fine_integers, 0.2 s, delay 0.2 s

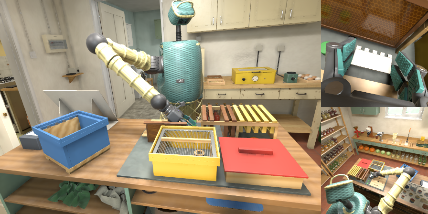R 647 44 52, 9 74 -67, 99 -12 0, 79. Base. Camera 1518 -21 497, -94 -10 -34, -8 99 -7
64690,4450,5166,-18431,-16258,-8231,7876,0,0,0

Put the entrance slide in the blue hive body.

64705,3793,13579,-18460,-16616,-8056,6873,2,1,0
